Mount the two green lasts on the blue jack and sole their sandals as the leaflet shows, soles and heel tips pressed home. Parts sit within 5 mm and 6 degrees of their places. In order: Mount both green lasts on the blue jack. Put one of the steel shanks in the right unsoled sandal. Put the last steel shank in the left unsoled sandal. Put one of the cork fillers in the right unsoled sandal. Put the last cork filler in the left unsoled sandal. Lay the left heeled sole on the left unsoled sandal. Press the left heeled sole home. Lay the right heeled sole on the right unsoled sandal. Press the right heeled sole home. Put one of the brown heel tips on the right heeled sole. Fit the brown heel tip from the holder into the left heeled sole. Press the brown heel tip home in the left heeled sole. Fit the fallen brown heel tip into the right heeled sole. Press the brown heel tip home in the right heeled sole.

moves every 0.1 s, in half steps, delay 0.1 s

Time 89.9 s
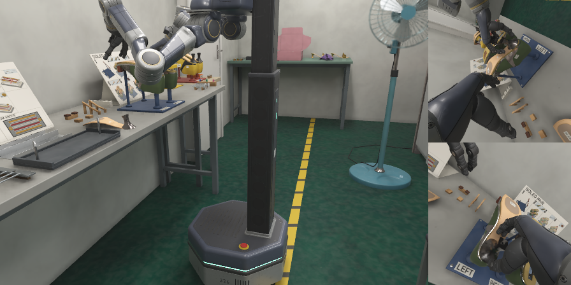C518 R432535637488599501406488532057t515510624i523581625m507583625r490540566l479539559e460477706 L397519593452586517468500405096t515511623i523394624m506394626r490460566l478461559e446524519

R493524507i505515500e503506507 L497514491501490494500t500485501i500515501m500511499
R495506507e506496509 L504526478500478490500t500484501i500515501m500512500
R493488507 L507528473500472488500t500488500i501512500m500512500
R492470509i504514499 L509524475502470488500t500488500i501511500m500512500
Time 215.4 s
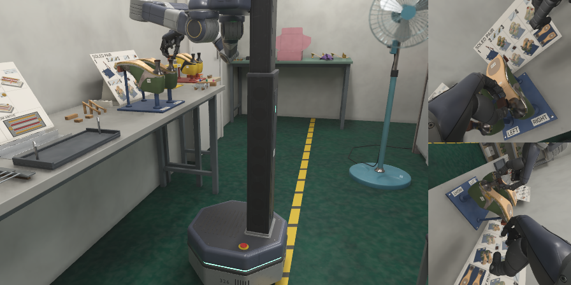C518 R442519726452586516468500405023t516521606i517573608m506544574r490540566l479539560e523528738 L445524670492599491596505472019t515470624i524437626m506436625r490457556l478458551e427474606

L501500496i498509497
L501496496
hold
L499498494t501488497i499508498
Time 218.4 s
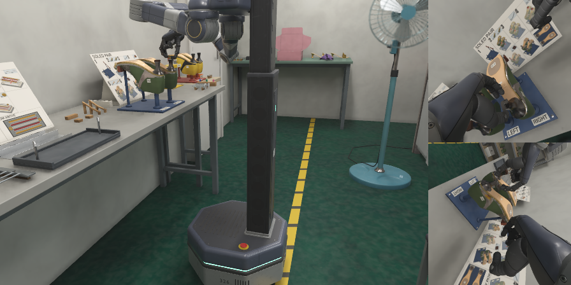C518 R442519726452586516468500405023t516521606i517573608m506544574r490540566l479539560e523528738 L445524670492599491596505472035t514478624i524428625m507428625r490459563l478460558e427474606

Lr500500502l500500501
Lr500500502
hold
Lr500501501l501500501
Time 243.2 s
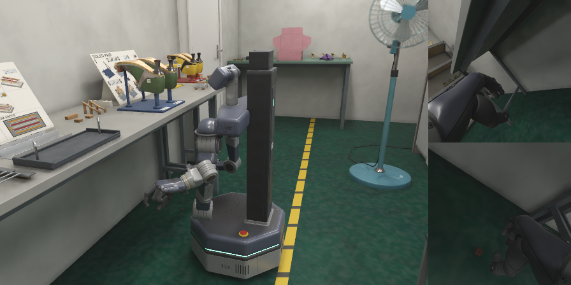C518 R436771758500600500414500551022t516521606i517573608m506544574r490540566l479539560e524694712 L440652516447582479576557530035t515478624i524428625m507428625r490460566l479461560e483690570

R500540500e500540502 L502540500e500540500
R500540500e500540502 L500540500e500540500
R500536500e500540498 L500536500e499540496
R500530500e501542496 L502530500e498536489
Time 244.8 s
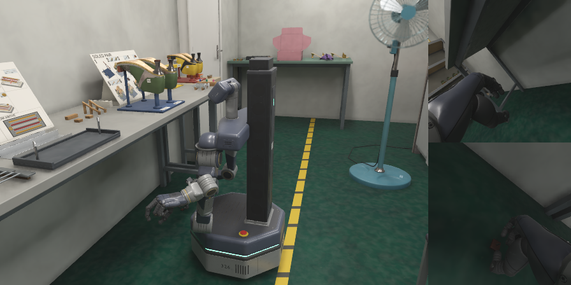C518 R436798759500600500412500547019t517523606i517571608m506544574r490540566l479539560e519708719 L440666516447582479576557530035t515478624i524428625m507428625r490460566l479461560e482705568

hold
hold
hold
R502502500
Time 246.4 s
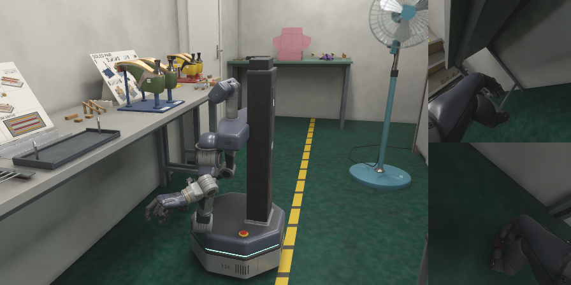C518 R436801759500600500412500547013t517527606i518566607m506544574r490540566l479539560e518707720 L440666516447582479576557530035t515478624i524428625m507428625r490460566l479461560e482705568

Rt499500500i500497500
Rt500501499i500498499
Rt501503498i501496498m500500497r500500498l500500498
R502500500t501505498r500500497
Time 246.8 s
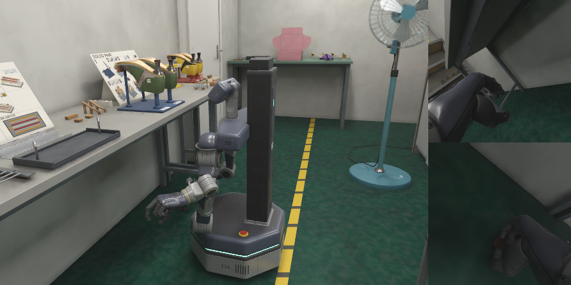C518 R436801759500600500412500547011t517528606i518564608m506544574r490540566l479539560e518707720 L440666516447582479576557530035t515478624i524428625m507428625r490460566l479461560e482705568

Rt501505498i501495498m500500497l501500497
Rm500500497r500500497
Ri501494499m500500497r500500497l501501497
Rt500504499m500500497r500500497
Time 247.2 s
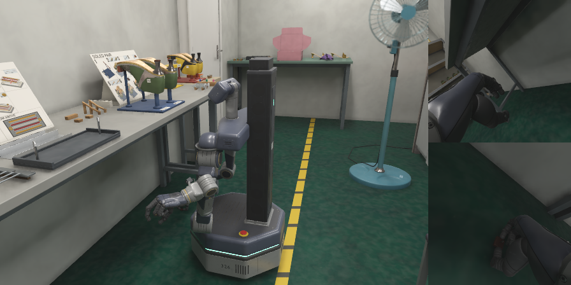C518 R436801759500600500412500547009t518529606i518564607m506544570r491540562l479539557e518707720 L440666516447582479576557530035t515478624i524428625m507428625r490460566l479461560e482705568

hold
R500498500i500494498m500500497r499500497l500500498
R500492500
R500484500m500500497r500501498l500500498
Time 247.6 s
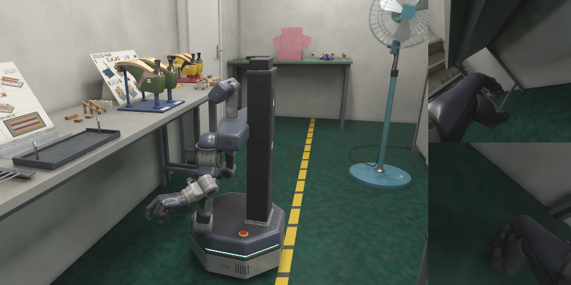C518 R436801759500600500412500547009t518529607i518563608m506544566r490540559l479540554e518707720 L440666516447582479576557530035t515478624i524428625m507428625r490460566l479461560e482705568

R500478500
R500470500
R502454500m500501499r499501499l500501499
R517444495500500502500
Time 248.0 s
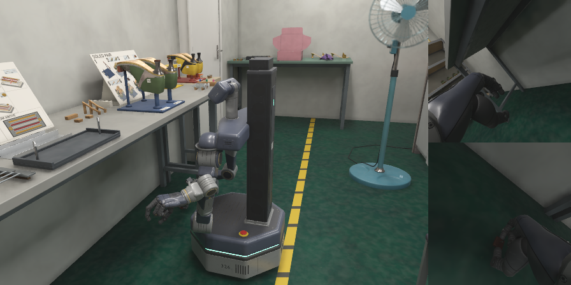C518 R436797759500600500412500547009t518529607i518563608m506544564r491541557l479540552e521708718 L440666516447582479576557530035t515478624i524428625m507428625r490460566l479461560e482705568

R536440490501498504500
R553438487503498505500r500502499l500501499
R564436485503498507500
R570434482503498507500
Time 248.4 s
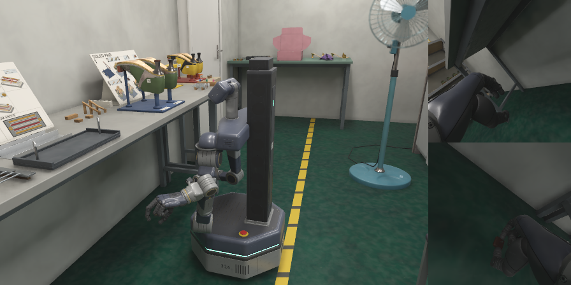C518 R443784757498600501411497546010t518529607i518563608m506545563r490542556l478541551e529711703 L440666516447582479576557530035t515478624i524428625m507428625r490460566l479461560e482705568

R577434481505498507500
R581436480504498509500
R581436480503498509500
R581436480503498507500
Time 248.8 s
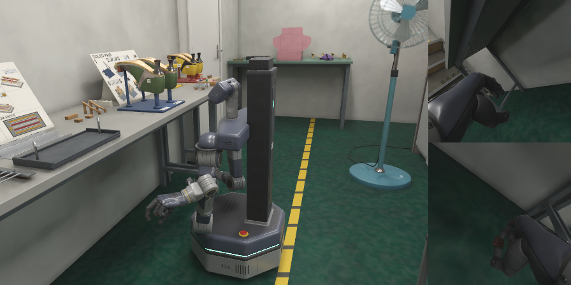C518 R459769753491600504411490545010t518529607i518563608m506545563r490543556l478542551e527709677 L440666516447582479576557530035t515478624i524428625m507428625r490460566l479461560e482705568

R581436480503498507500
R577434481503496507500
R575432481503496507500e483480460
R572430483503498509500
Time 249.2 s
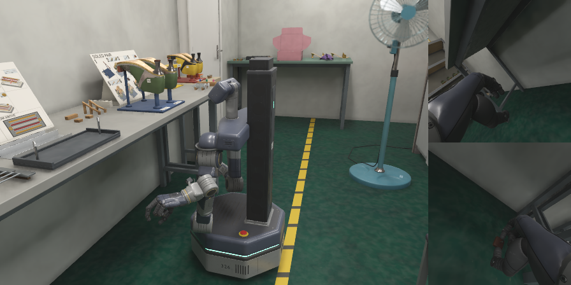C518 R476755749486599507411484544010t518529607i518563608m506545563r490543556l478542551e524703663 L440666516447582479576557530035t515478624i524428625m507428625r490460566l479461560e482705568

R568426484503498509500
R564420485503498507500 L502498500
R562418485501498506500
R559418486501498506500e481506513
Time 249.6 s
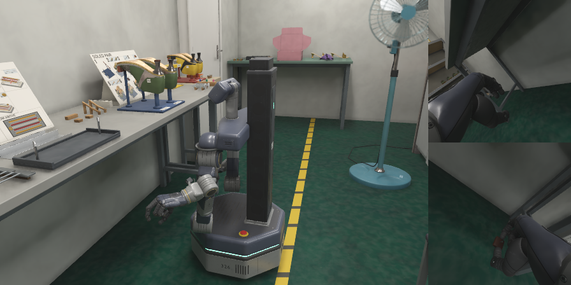C518 R491738746480597510412478542010t518529607i518563608m506545563r490543556l478542551e521700657 L440666516447582479576557530035t515478624i524428625m507428625r490460566l479461560e482705568

R559416486501498506500
R559416486501498506500
R559416486501498506500
R551430489501498506500e508528556
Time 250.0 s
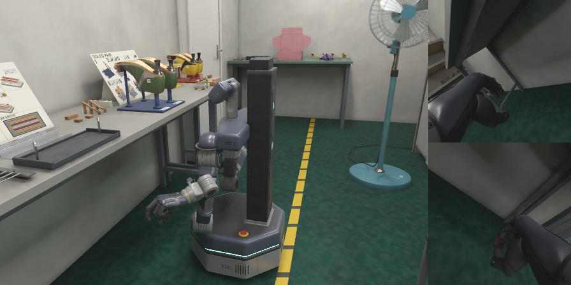C518 R504720742476596512413473541010t518529607i518563608m506545563r490543556l478542551e517702662 L440666516447582479576557530035t515478624i524428625m507428625r490460566l479461560e483705568

R534452494501498504500e512520547
R523466498e511516539
R521470498500498502500e516512533
R521472496499498504500e526510525
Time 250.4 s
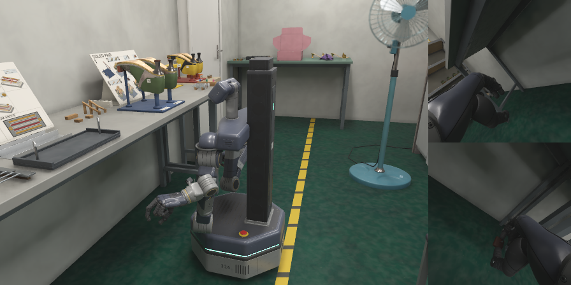C518 R512708740473595513413470540010t518529607i518563608m506545563r490543556l478542551e519707672 L440666516447582479576557530035t515478624i524428625m507428625r490460566l479461560e483705568

R521472496e538506513
R519472495500500502500e548504505
R521470496502500502500t499504498i501494497e551500501
R523470496e552498503
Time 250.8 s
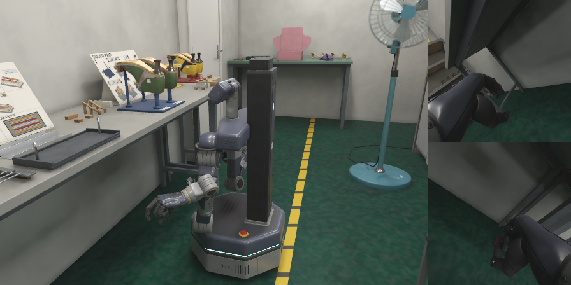C518 R516701739471595513413469539010t518529607i518563608m506545563r490543556l478542551e526708675 L440666516447582479576557530035t515478624i524428625m507428625r490460566l479461560e483705568

R523470496500500502500e552496505
R523470496501500504500e550496505
R519474497e542494502
R510486500e524496500
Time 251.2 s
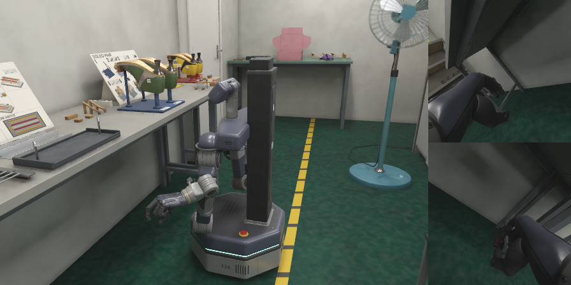C518 R521694738469594514414466538010t518529607i518563608m506545563r490543556l478542551e537708676 L440666516447582479576557530035t515478624i524428625m507428625r490460566l479461560e482705568

Re506498501
hold
hold
hold
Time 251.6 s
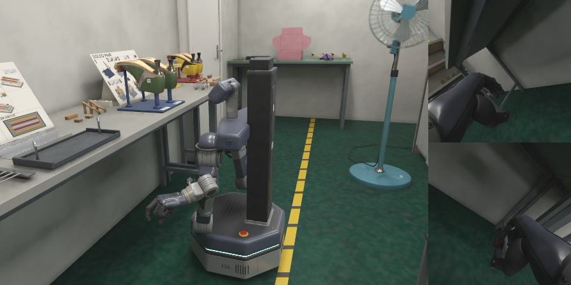C518 R522693738469594514414466538010t518529607i518563608m506545563r490543556l478542551e540707676 L440666516447582479576557530035t515478624i524428625m507428625r490460566l479461560e482705568

hold
R500502500
hold
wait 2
R502498502 L500496500
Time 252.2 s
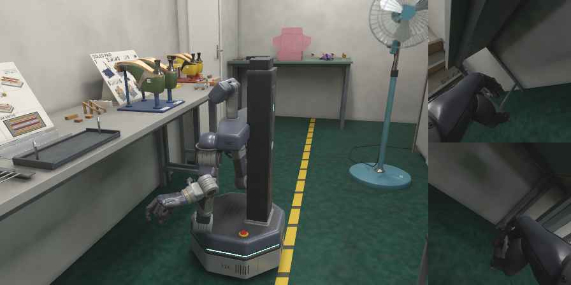C518 R522693738469594514414466538010t518529607i518563608m506545563r490543556l478542551e540707676 L440666516447582479576557530035t515478624i524428625m507428625r490460566l479461560e482705568

R502490500e502488500 L500488500e500490500
R500480500e498478500 L500480500e502480502
R500472500e496470501 L502472500e501472504
R500466500e498464502 L502464500e500464502
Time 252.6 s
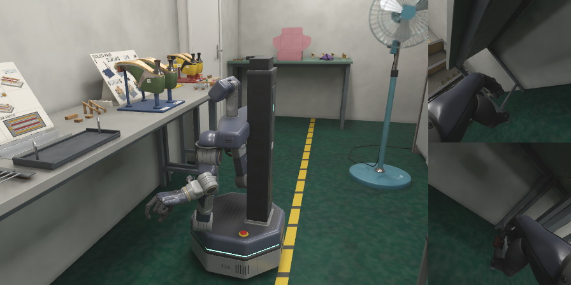C518 R522690738469594514414466538010t518529607i518563608m506545563r490543556l478542551e540705676 L440663515447582479576557530035t515478624i524428625m507428625r490460566l479461560e483702568

R502458500e504458501 L500456502e498458498
R502450502e516456501 L500450502e497454491
R500450502e518456501 L500450500e498454489
R500456500e506458501 L500456500e499458496
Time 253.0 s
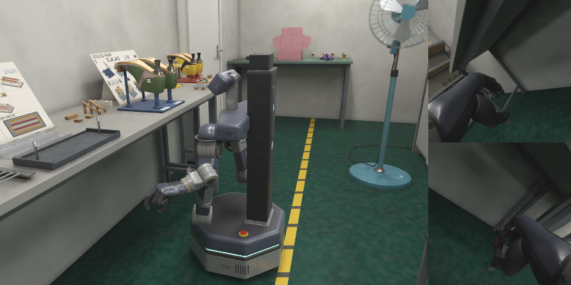C518 R522680738469594514414466538010t518529607i518563608m506545563r490543556l478542551e542696676 L440653516447582479576557530035t515478624i524428625m507428625r490460566l479461560e482694567

R500460500e498460500 L500460500e500460502
R500460502e498460500 L502460500e502460502
R502460502e500460502 L502458500e502460500
R502462500e498460502 L500460502e500460502
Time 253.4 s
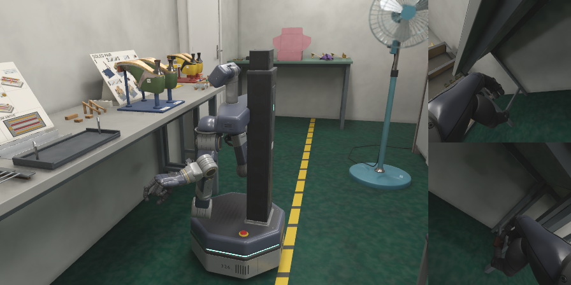C518 R522671738469594514414466538010t518529607i518563608m506545563r490543556l478542551e543687676 L440644515447582479576557530035t515478624i524428625m507428625r490460566l479461560e482685566

R500460500e500460500 L500458502e500460500
R500460500e500460500 L500460500e500460500
R500462500e498460500 L502460500e500460502
R500460502e502460500 L502458500e500460500
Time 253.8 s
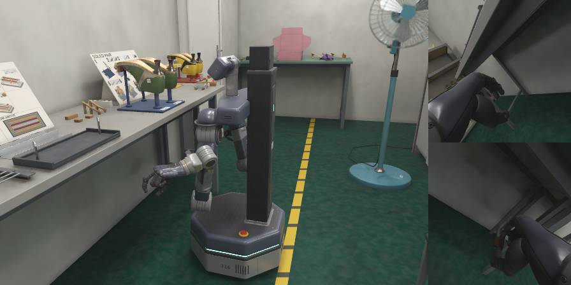C518 R522662738469594514414466538010t518529607i518563608m506545563r490543556l478542551e543678676 L440635516447582479576557530035t515478624i524428625m507428625r490460566l479461560e482676566

R500460502e502460500 L500458500e500460500
R502462500e500460500 L500460500e500460502
R502462500e496460501 L500462502e501462504
R500460500e500460502 L500460502e502460502
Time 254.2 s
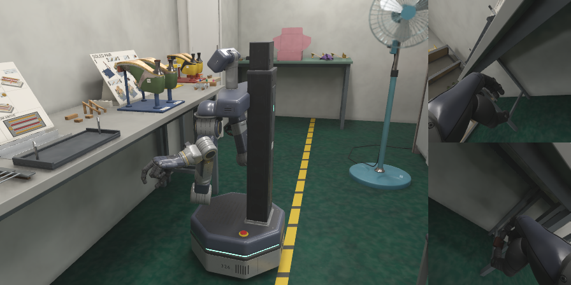C518 R522653738469594514414466538010t518529607i518563608m506545563r490543556l478542551e543669676 L440626515447582479576557530035t515478624i524428625m507428625r490460566l479461560e482667566

R500460500e500460500 L502460500e500460500
R500460500e502460500 L502458500e500460498
R500462502e500460500 L500460500e500460500
R502462502e500460500 L500460500e500460502
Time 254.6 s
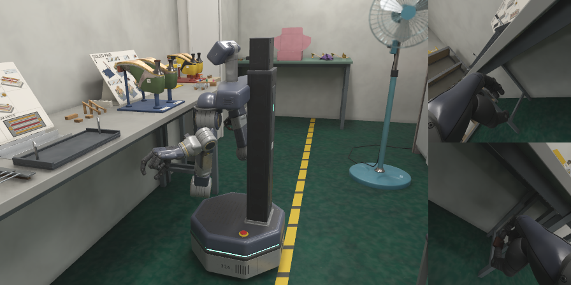C518 R522644738469594514414466538010t518529607i518563608m506545563r490543556l478542551e543661676 L440617516447582479576557530035t515478624i524428625m507428625r490460566l479461560e482658566

R502462500e498460502 L500460502e500460502
R500460500e502460502 L502458502e500460500
R500460500e500460500 L502460500e500460502
R500460500e500458500 L500460500e500460502
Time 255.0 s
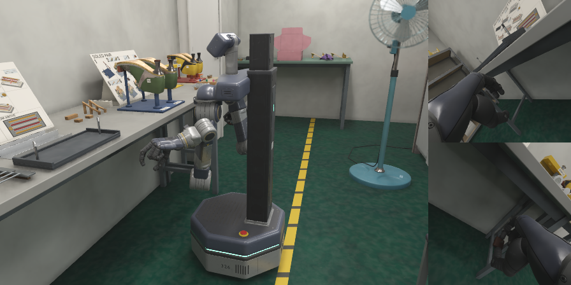C518 R522636738469594514414466538010t518529607i518563608m506545563r490543556l478542551e542652676 L440608516447582479576557530035t515478624i524428625m507428625r490460566l479461560e482649566

R500460500e500460502 L500460500e500460502
R500462502e500460502 L500460502e500460500
R502464502e498460502 L502462500e502462502
R502468500e490462500 L502466500e503464509
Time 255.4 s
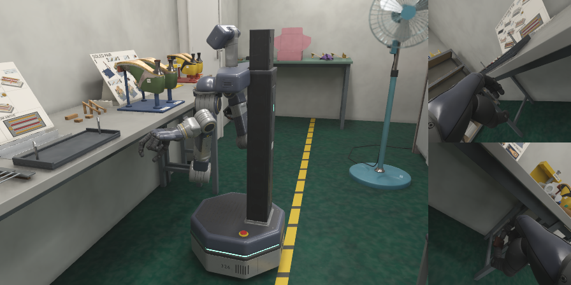C518 R522627738469594514414466538010t518529607i518563608m506545563r490543556l478542551e542643676 L440600516447582479576557530035t515478624i524428625m507428625r490460566l479461560e482641566

R500476500e482468501 L500474500e504470513
R500484500e490480500 L500484502e503480509
Re500492500 Le500492502
hold
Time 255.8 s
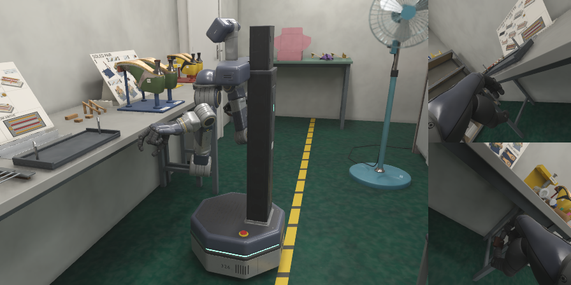C518 R522622738469594514414466538010t518529607i518563608m506545563r490543556l478542551e540637676 L440595516447582479576557530035t515478624i524428625m507428625r490460566l479461560e483634568

hold
L500496500
hold
hold
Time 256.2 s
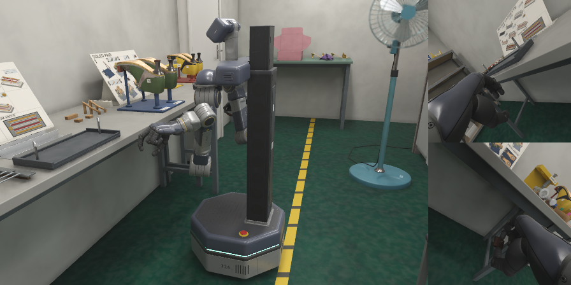C518 R522622738469594514414466538010t518529607i518563608m506545563r490543556l478542551e540637676 L440595515447582479576557530035t515478624i524428625m507428625r490460566l479461560e482634568

R500496502e502496500 L502494500
R500488502e502488500 L502486500e500488500
R502480500e500478500 L500478502e502480502
R502472500e500470500 L500472502e502472502
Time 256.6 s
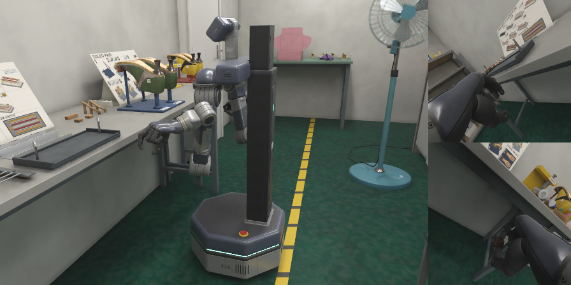C518 R522621738469594514414466538010t518529607i518563608m506545563r490543556l478542551e540635676 L440593515447582479576557530035t515478624i524428625m507428625r490460566l479461560e482633568

R502464500e502464500 L502464500e500464500
R500456500e508458501 L502456500e499458496
R500448500e516456501 L500448500e498454489
R502452502e514456502 L500450502e497456491
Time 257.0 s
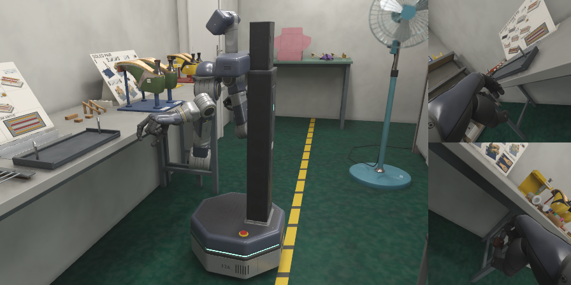C518 R522612738469594514414466538010t518529607i518563608m506545563r490543556l478542551e541628676 L440585515447582479576557530035t515478624i524428625m507428625r490460566l479461560e482626567

R502458502e504460501 L502458502e498458498
R500462502e498460500 L502460502e500460502
R500460500e498460500 L500458500e500460500
R502458500e502460502 L500458500e500460498
